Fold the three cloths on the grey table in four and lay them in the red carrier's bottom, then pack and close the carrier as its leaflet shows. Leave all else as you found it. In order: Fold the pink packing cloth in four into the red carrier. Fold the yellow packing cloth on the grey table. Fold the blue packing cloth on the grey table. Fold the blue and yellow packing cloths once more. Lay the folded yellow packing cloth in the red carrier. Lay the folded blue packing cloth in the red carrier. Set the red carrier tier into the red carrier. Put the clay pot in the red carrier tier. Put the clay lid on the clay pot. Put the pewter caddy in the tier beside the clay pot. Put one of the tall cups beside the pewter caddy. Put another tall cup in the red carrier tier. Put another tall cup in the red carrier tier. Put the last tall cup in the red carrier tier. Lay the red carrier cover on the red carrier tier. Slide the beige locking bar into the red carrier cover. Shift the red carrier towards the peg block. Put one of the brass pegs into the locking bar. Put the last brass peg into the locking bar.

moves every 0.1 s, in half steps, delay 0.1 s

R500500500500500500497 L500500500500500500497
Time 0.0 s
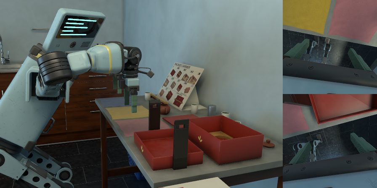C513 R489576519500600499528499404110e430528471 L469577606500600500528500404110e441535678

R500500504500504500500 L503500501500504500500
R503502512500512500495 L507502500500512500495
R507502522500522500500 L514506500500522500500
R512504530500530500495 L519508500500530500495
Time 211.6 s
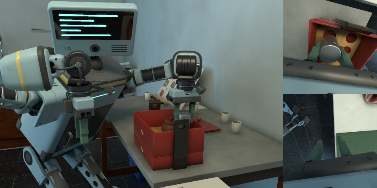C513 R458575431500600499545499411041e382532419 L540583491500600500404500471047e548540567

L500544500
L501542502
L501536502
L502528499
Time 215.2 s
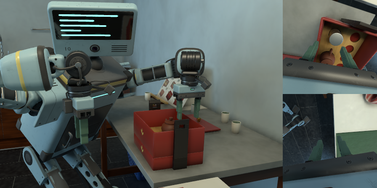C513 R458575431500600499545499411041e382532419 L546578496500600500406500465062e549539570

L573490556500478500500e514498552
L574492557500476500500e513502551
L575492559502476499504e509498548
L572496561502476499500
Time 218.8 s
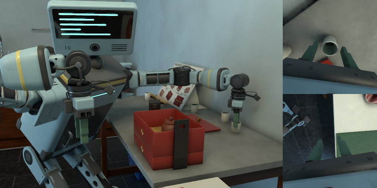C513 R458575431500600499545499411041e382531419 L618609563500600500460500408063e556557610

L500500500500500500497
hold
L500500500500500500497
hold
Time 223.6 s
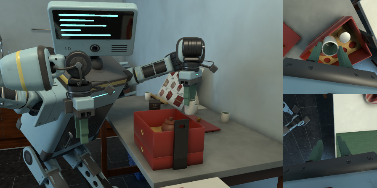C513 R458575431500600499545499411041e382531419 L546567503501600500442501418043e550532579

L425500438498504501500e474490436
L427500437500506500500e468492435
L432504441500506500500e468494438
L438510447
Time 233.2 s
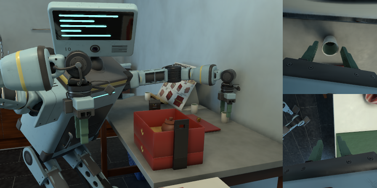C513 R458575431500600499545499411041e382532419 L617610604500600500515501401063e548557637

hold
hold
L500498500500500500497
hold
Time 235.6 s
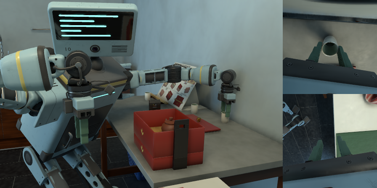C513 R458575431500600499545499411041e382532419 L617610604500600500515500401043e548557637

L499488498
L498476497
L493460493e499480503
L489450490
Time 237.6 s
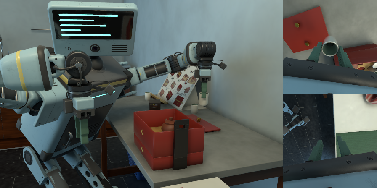C513 R458575431500600499545499411041e382531419 L572570552501600500483500401043e551541624

L433484429500514500500
L431492428500514500500
L428498427500514500500e505482440
L428500427500512500500e501478438
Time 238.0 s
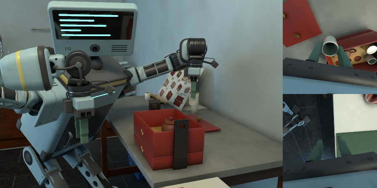C513 R458574431500600499545499411041e382531419 L556568537500600500473500404043e552536612

L428498427498512501500e498478433
L428498427498514501500
L428500427500514500500
L430500426500514500500
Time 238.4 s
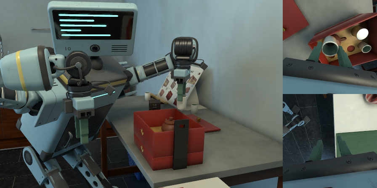C513 R458575431500600499545499411041e382531419 L539567519500600500463500407043e552531593

L430500426498514501500
L429500429498512501500e479484421
L431504432500512500500e473482424
L439508437500512500500
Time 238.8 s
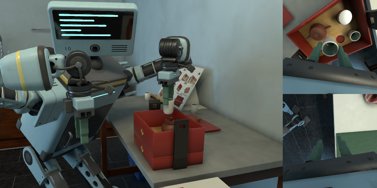C513 R458574431500600499545499411041e382531419 L525568506500600500455500411043e549529580

L453518452500508500500
L467530466498506501500
L482542483
L494550494
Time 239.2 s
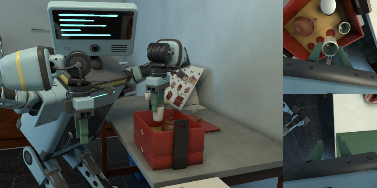C513 R458575431500600499545499411041e382531419 L516573496500600500449500414043e544529568

L500544500
L503532501
L500516500
hold
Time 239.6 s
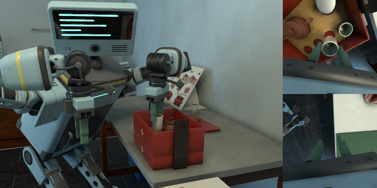C513 R458575431500600499545499411041e382531419 L515581496500600500449500414043e546534567

L500500500
hold
hold
L500506500
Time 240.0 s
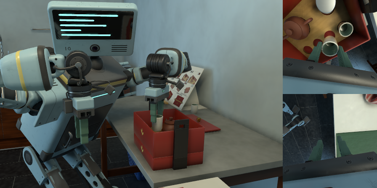C513 R458575431500600499545499411041e382531419 L515581496500600500449500414043e546534567

L500516500
L500526500e502506499
L500530500
L501532502
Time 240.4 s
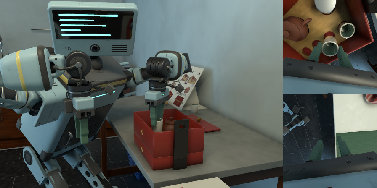C513 R458575431500600499545499411041e382531419 L515586496500600500449500414043e547536567

L501534502
L500530500
L500524500
L500518500
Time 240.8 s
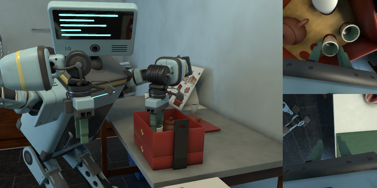C513 R458575431500600499545499411041e382531419 L515592496500600500449500414043e548539567

L500514500
L498512501
L498510501
L500508500
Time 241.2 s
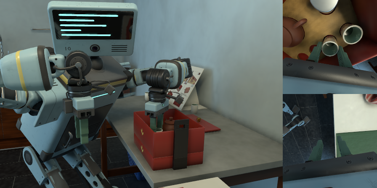C513 R458575431500600499545499411041e382531419 L515595496500600500449500414043e548541567

L502506499
hold
hold
L500504500500500500508
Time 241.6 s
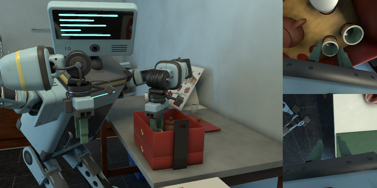C513 R458574431500600499545499411041e382531419 L515596496500600500449500414043e548541566

hold
hold
hold
hold
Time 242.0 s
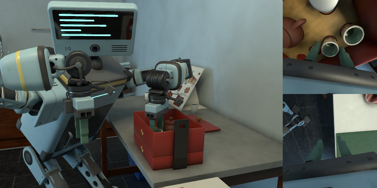C513 R458575431500600499545499411041e382531419 L515596496500600500449500414051e548541566

hold
hold
hold
L500490500
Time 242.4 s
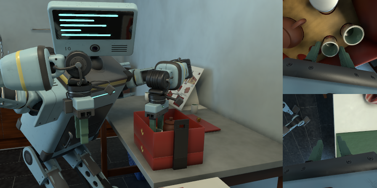C513 R458575431500600499545499411041e382531419 L515596496500600500449500414051e548541566

L500478500
L500466500
L500456500e492470503
L502446503
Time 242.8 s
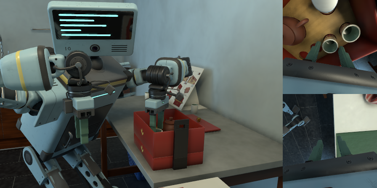C513 R458575431500600499545499411041e382531419 L515591496500600500449500414051e548539567

L505440508
L513440518
L524444530500502500503
L541462550
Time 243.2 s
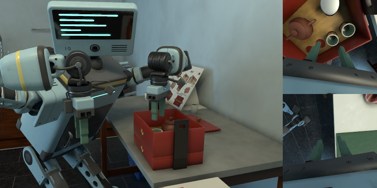C513 R458575431500600499545499411041e382531419 L518577500500600500449500414054e547532571

L557480568500502500503
L567492580e523506589
L570496584502502499500e519510594
L569496587e515516595
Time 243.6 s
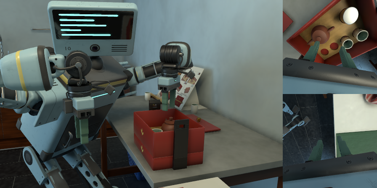C513 R458575431500600499545499411041e382531419 L530574514500600499448499414057e551533585

L569498587500502500505e509518593
L570498584500502500500e505520589
L571498585500504500500e499520584
L570498584e494520580
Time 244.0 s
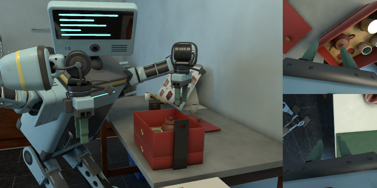C513 R458574431500600499545499411041e382531419 L545573532500600499447499415062e553536605

L568498585502502499504e489516576
L560502587502502499500
L552506590500502500500
L540514593
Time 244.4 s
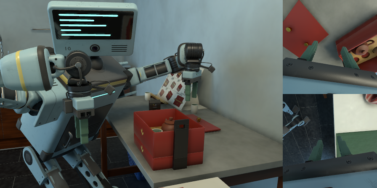C513 R458575431500600499545499411041e382531419 L559573551500600499445500417066e551541623

L531518594502502499500
L525520595502504499500
L522522598
L522524598500502500500
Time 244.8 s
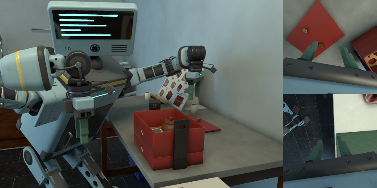C513 R458575431500600499545499411041e382531419 L566577572500600500443500418066e545548639

L522524598500502500500
L522524598
L523524597500502500500
L523522597500504500500
